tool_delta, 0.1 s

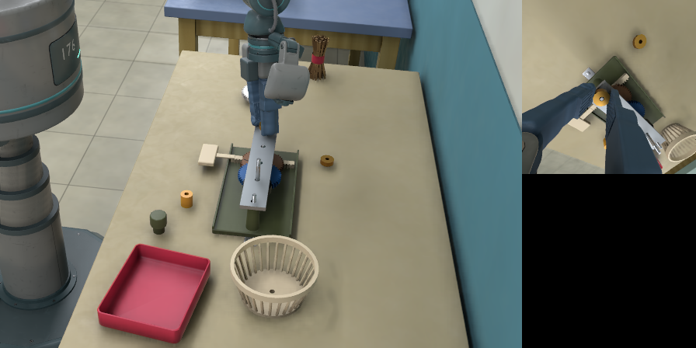R 50 691 1060, 8 98 -18, 41 -20 -89, 23. Camera 771, 3 60 80, 100 -5 0

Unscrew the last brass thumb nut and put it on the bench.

R503500500500507467477
